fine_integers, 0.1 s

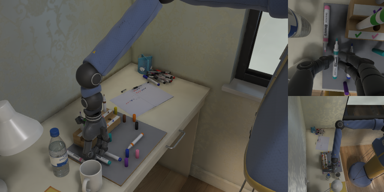R 722 -16 50, -1 1 -100, -4 -100 -1, 9, tips 0 -16 176, 15 15 178, -15 15 178. Base. Camera 151 670 922, 39 -74 -56, -88 -48 3
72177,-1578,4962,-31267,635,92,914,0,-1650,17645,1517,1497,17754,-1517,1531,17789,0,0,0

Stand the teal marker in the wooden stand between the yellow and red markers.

72269,-1514,5587,-31282,636,120,0,0,-1175,17464,1517,1154,17618,-1517,1146,17642,-3,-4,1
